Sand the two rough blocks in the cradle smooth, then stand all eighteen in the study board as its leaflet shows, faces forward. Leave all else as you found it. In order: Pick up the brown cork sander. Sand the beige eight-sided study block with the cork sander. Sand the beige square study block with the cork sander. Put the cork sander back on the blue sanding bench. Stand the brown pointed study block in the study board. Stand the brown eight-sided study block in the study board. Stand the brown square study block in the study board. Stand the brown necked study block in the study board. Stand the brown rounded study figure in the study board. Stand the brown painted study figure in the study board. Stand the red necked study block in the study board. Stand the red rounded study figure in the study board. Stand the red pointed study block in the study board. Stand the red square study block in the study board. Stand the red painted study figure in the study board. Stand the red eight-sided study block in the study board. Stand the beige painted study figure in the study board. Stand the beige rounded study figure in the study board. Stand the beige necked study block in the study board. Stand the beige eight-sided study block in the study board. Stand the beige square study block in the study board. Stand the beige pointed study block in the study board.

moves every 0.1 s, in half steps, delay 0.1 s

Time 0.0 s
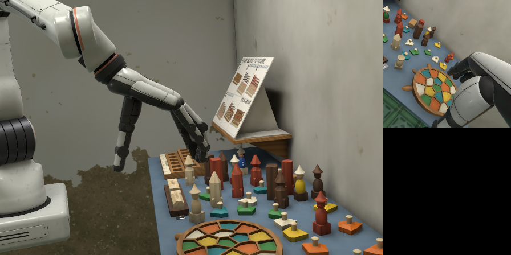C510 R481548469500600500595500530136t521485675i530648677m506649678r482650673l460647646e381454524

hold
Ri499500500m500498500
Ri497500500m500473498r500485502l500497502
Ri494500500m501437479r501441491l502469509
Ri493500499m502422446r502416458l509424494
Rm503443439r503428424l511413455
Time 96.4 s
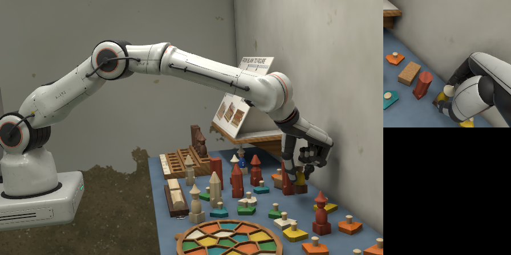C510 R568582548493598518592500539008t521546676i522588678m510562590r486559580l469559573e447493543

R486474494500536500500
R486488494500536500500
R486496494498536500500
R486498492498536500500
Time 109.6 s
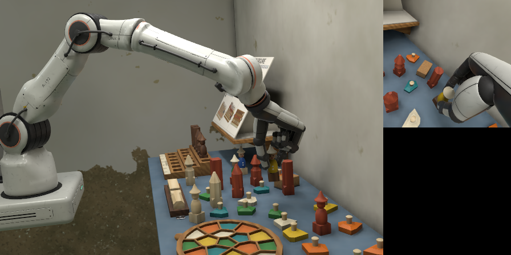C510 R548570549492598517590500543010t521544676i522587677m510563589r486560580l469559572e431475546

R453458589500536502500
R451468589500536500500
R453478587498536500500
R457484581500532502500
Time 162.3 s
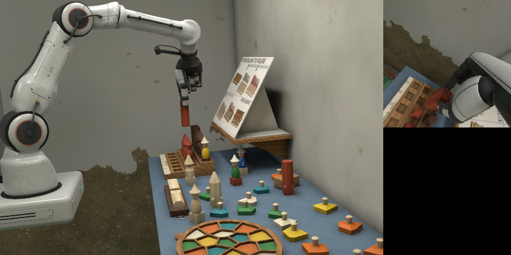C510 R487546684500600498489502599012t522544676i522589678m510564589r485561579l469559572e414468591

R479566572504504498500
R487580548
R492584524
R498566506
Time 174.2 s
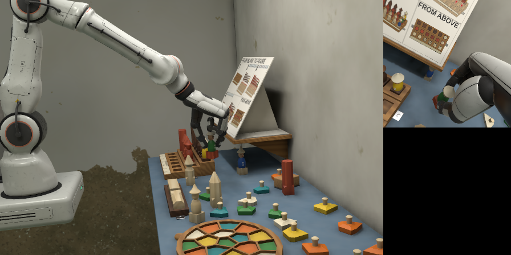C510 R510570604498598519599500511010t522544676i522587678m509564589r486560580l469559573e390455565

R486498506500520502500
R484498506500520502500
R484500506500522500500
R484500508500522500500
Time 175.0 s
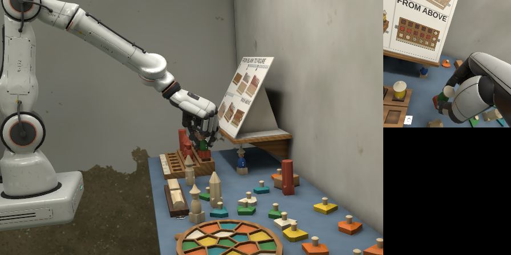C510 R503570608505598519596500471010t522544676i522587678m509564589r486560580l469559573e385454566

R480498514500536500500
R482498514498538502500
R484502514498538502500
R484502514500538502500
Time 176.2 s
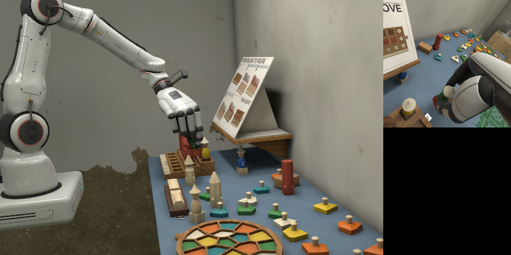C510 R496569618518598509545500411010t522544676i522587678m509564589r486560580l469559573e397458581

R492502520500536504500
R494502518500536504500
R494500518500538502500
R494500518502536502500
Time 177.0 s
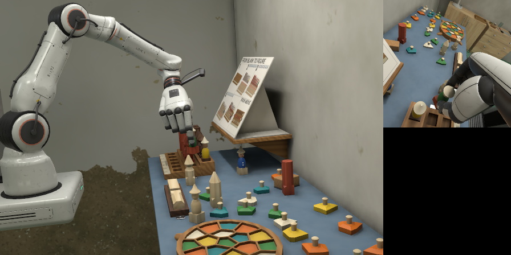C510 R494569627519598497486500401010t522544676i522587678m509564589r486560580l469559573e411469596

R494500518502538502500
R494500518502536502500
R494500518502536502500
R492500516500536500500
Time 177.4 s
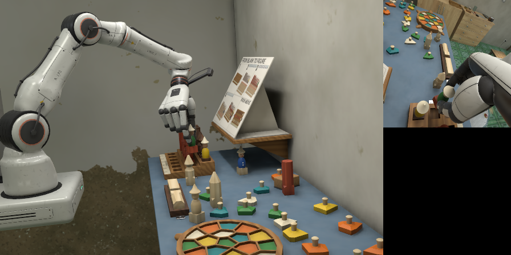C510 R493570631518598493462500408010t522544676i522587678m509564589r486560580l469559573e418475601

R492510514500532500500
R494530510502524500500
R496544504502516502500
R496542500502508502500
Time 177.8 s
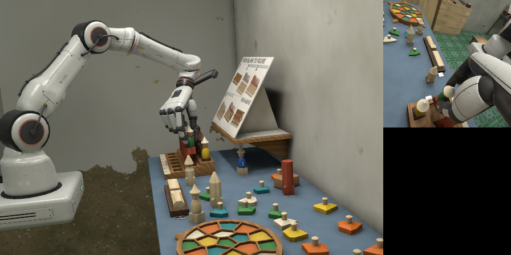C510 R491576634515598488441500419010t522544676i522587678m509564589r486560580l469559573e424481605

R498528500
R498510498
R498500498
hold
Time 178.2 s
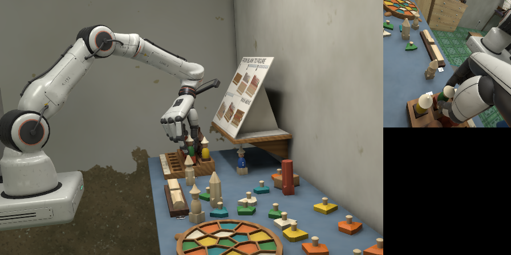C510 R491580634515598489440500420010t522544676i522587678m509564589r486560580l469559573e425482605

hold
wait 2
R498498496
hold
hold
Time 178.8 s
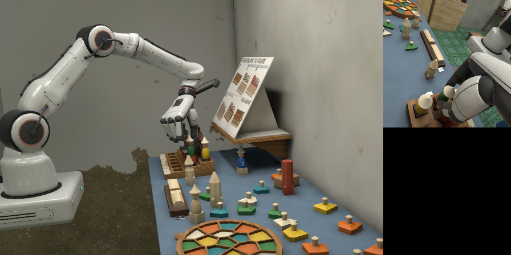C510 R491580634515598489440500420010t522544676i522587678m509564589r486560580l469559573e424482605

hold
R500504498500502498500
R502510500
R500510500
R498508500
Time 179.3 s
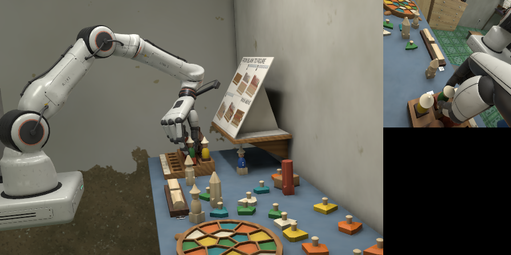C510 R492582634516598489440500420010t522544676i522587678m509564589r486560580l469559573e425483605

R498508498
R498510498
R498512498
R498512498
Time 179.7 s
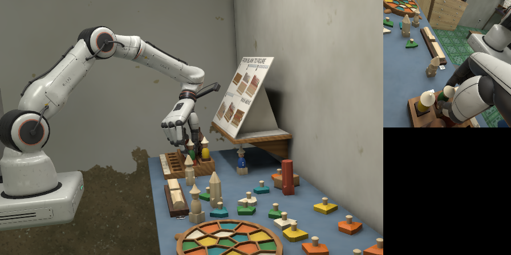C510 R492585634516598489440500420010t522544676i522587678m509564589r486560580l469559573e426484606

R500508498
R500504498
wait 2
R498500498t501507499i501494499
Rt500501500i500499500
Rt500499500i500501500
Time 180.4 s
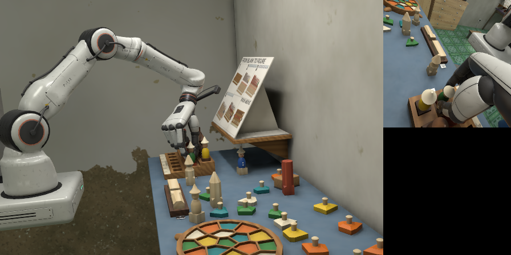C510 R492586634516598489440501420011t522543676i522588678m509564589r486560580l469559573e426484606

Rt500498500i500501500
Rt500498500i500502500
Rt500497500i500503500
Rt500495500i499507500m500499506r500500504l501498503
Rt500496500r500498505l501496505
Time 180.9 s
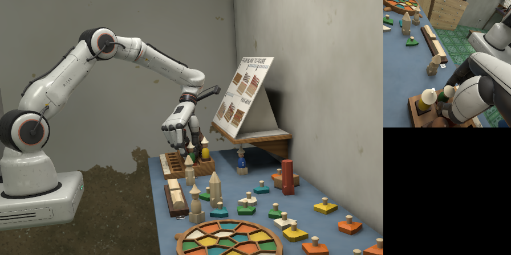C510 R492586634516598489440501420017t521540676i522592678m509564590r486560581l469559573e426484606

Rm499498511r500496507l501497508
Rt500499500m499500506r500498508l500499505
R498484498m499501506l500500503
R498458496m500500503r500501505l501500502
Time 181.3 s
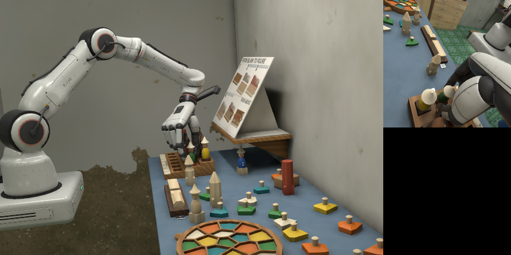C510 R492586634516598489440501420021t521537676i522597678m509562599r486557589l469556580e426484606

R502430494m500500503r500500503l501500502
R506410488498496500500m500500503r500500503l501500503
R516412474498486500500m500500503
R529428452500474500500m500500503l500500502
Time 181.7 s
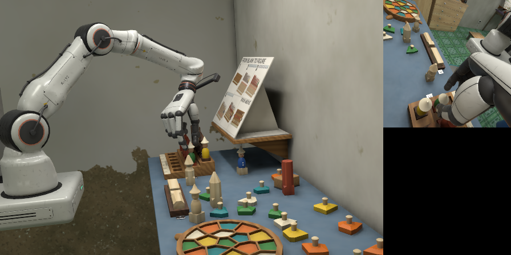C510 R493570632516598489442501418021t521537676i522597678m509562603r486557593l470556583e422478602

R539452434498468500500
R539470428498464498500
R537484430498462498500
R537492430498464498500
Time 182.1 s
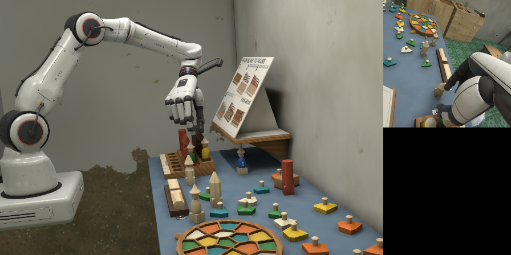C510 R502560617519598495468501405021t521537676i522597678m509562605r486557594l470556584e417470593

R539498428498464498500
R541500428498462498500
R547498429498462498500
R553498431498464498500
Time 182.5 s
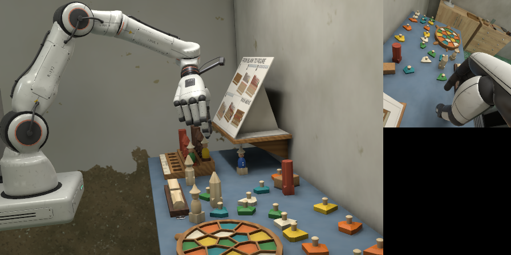C510 R511560604519598499493501400021t521537676i522597678m509562605r486557594l470556584e412465584

R559498431500464498500
R563498433500462496500
R571496435500462496500
R577498437500462496500
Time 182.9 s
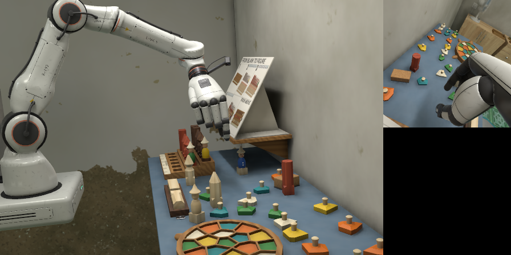C510 R527560589519598506525501403021t521537676i522597678m509562605r486557594l470556584e412463577

R581498439500462496500
R585498439500464496500
R587498439500464496500
R587500439500462496500
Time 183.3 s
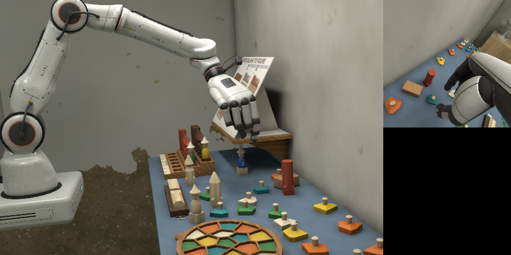C510 R543560578516598510548501412021t521537676i522597678m509562605r486557594l470556584e418465572

R583508439500464494500
R575524443500468494500
R557536455500474494500
R532542474502486494500
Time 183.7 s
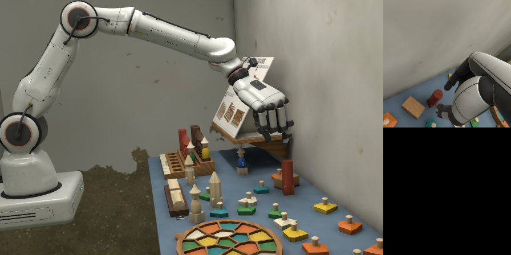C510 R561566565513598514571501429021t521537676i522597678m509562605r486557594l470556584e427470566

R512532490
R502516496500500496500
hold
hold
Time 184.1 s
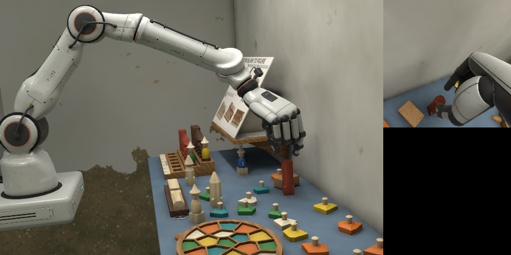C510 R563570563514598515572500431021t521537676i522597678m509562605r486557594l470556584e429472565

hold
hold
hold
R498498502
hold
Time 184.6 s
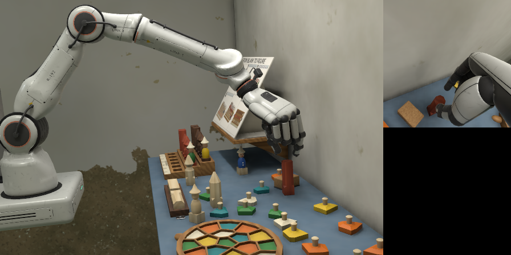C510 R563570564515598515572500431021t521537676i522597678m509562605r486557594l470556584e429472565

hold
hold
R498512500500498500500t500496500i500503500
R498526500
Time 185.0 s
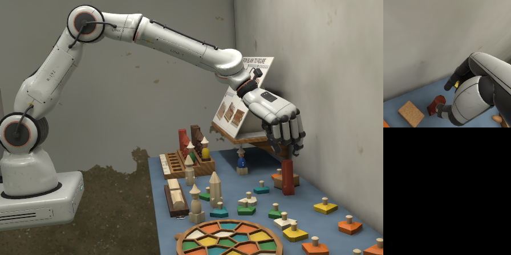C510 R563572564514598515573500431024t521535676i522598678m509562605r486557594l470556584e429472566

R498536498
R498536498
R498530500
R498522500
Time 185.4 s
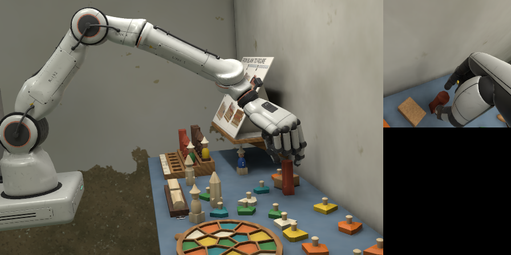C510 R563579564514598515573500431027t521533676i522600678m509562605r486557594l470556584e432474566

R498512500
hold
hold
hold
hold
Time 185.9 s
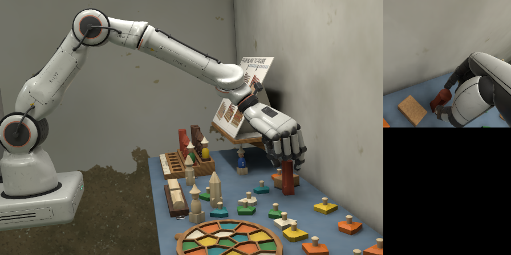C510 R563581564514598515573500431026t521533676i522599678m509562605r486557594l470556584e432474566

Rt500503500i499497500
Rt500509500i499491500
Rt500501500i500498500
Rt501506499i501493498m500500499r500500498l501500499
Rt500501500i500496499m500500501r499500500l501500500
Rt500503500i500496500
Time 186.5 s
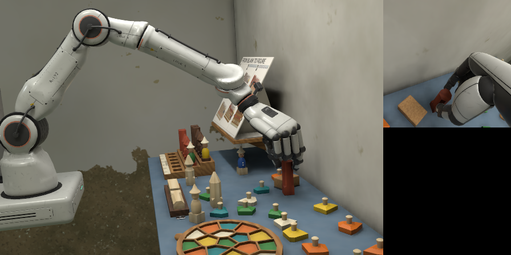C510 R563581564514598515573500431016t522540676i522592677m509562605r486557593l470556584e432474566

Rt499502501m500500501r500500501l500500501
Rt500503500i500497500
Rt500504500i499500500
Rt500505499i500495499m500500499r500500499l500500499
Rt501512497i502488497m500500496r500500496l500501497
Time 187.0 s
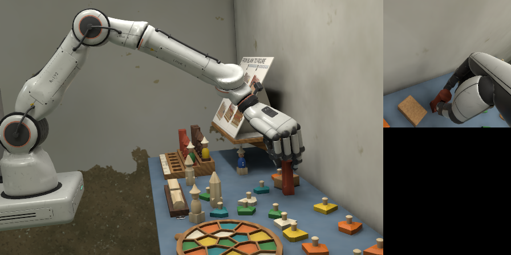C510 R563581564514598515573500431013t521542677i521592678m509562606r486557594l470556585e432474566

Rt501518495i503480494m500499495l501501496
Rt502518495m500500495r500500496l501501496
Rt502519495i503480494m500500495r500500496l501501496
Rm500500495r500500496
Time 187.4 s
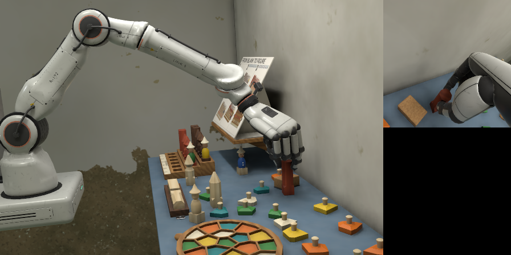C510 R563581564514598515573500431011t521543676i522589678m509562600r486557590l470557580e432474566

Rm500500496r500501496l501501497
Rm500500496r500501496l500501497
R498494498t502518495i502483495m500500496r500501496l500501497
R496472500t502517495m500500496r499501496l500501497
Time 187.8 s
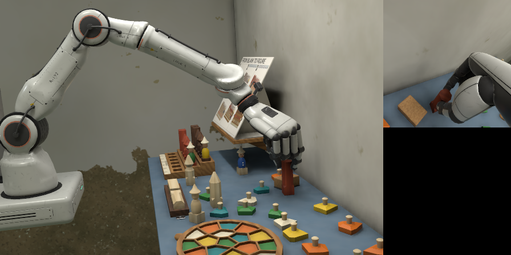C510 R563581564514598515573500431012t521543677i522589678m509562595r486558585l470558576e432474566

R494446504i502484495m500501496r499501496l500501497
R486422516
R476412528t501516496m500502498r500502498
R462412542500498502500
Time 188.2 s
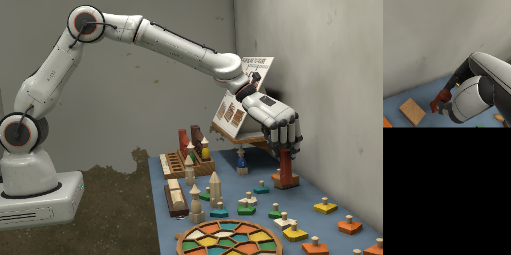C510 R561568566515598515573500431012t521543676i522589678m510563590r486559580l469559573e426469566

R453420553
R443434561
R437446567500498502500
R431458571
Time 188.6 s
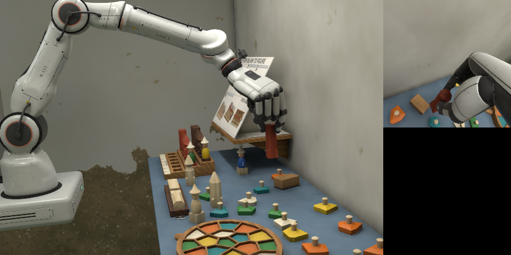C510 R549551580515598515573499432013t521543676i522589678m510564590r486560580l469559573e413462569

R429466573500496502500t502516496m500500499r499501499
R427472575i502485496
R427478575
R427482577502498502500
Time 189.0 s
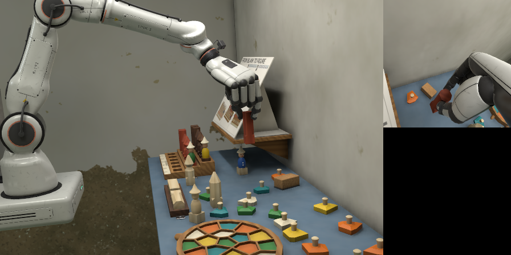C510 R536545594515598515574499433013t521543676i522589678m510564589r485561579l469559573e401458571

R429486579
R431490581500496504500t501514496
R433492585i502486496
R437496587t501513497
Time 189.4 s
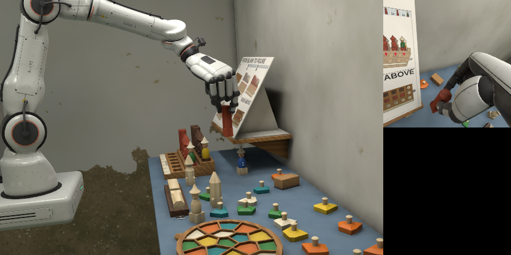C510 R521542612515598515575499434013t521543676i522590678m510564589r485561579l469559573e394456572

R441496587502498502500
R445498591502496502500
R447498593
R451500595
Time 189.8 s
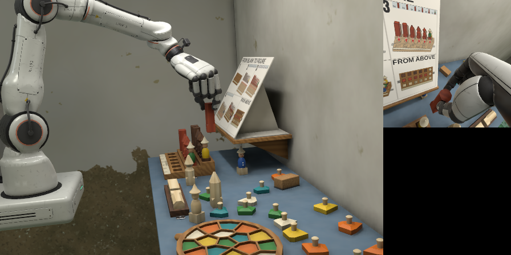C510 R508541632515598516576499435013t521543677i522590678m510564589r485561579l469559573e392456576

R455500595
R457500597502496502500
R459502596
R461506596
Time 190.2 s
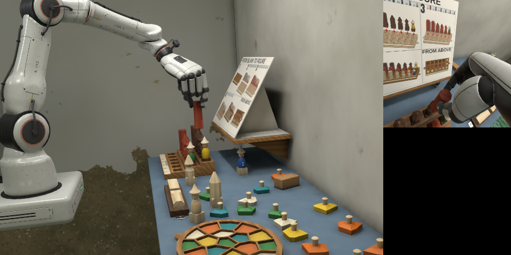C510 R498541653514598516577499436013t521543677i522590678m510564589r485561579l469559573e395459584

R461510598502496502500
R461520592t501512497i502487497
R461532586
R465552572502498500500
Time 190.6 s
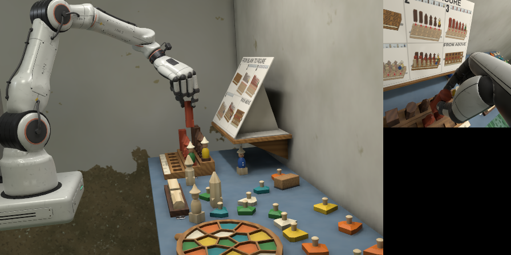C510 R490545675513598516578500437013t521543677i522590678m510564589r485561579l469559573e397464597

R471570556i502488496
R482582530t501511497i502489496
R492582508t501510498i502490497
R498564496t501511497i502488497
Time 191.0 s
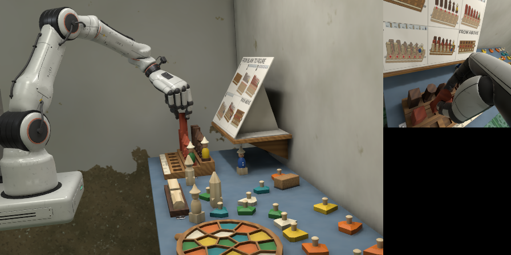C510 R485561685514598516578499437013t521542677i522590678m510564589r485561579l469559573e400469605

R500538496t501517495i502483495
R500518496t502518495i502482495
hold
hold
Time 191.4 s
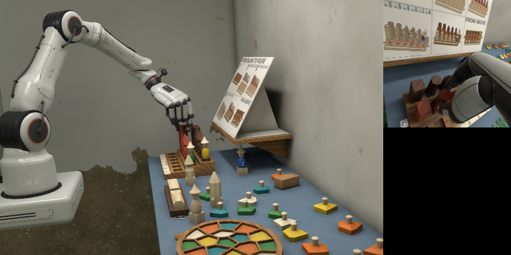C510 R485569685513598517578500438012t521543676i522590678m510564588r485561579l469559573e400469606

hold
Rt502516496i503483495
hold
R498496496t501515496i502485495
Rt501514496
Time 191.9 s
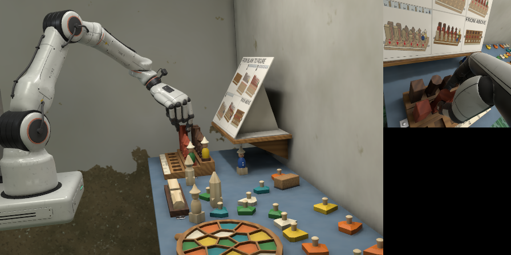C510 R485569685513598517578500438013t521543676i522590678m510564588r485561579l469559573e400469606

R498498496i502485496
Rt502516496i503484496
Rt502518495i503482495
R500498498
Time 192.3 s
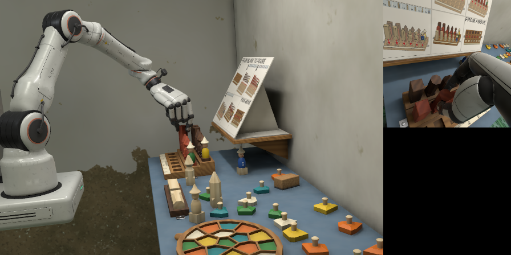C510 R485569685513598517578500438013t521543676i522589678m510564588r485561579l469559573e400469606

R500502498500498500500t502517496i502483495
R500508498500496498500t502516496i502484495
R498510498t502515496
R498508498i502485496
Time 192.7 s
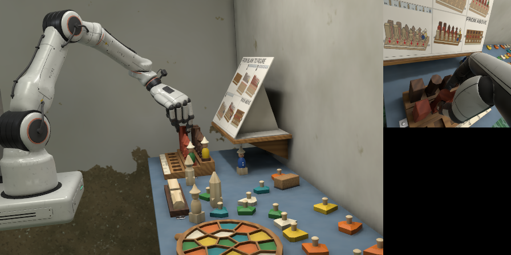C510 R485570685514598517579499439013t521543677i522589678m510564588r485561579l469559573e400469606

R498508498t501514496i502486496
R500510498
R500510498t501513497
R498510498
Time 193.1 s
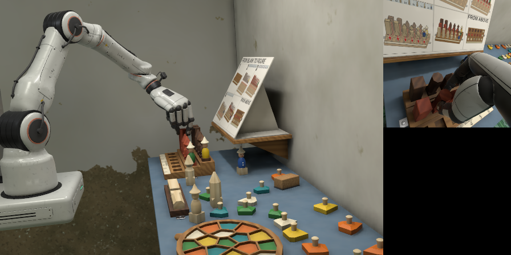C510 R485573685514598517579499439013t521543676i522589678m510564588r485561579l469559573e401470607

R498508498
R498506498
hold
hold
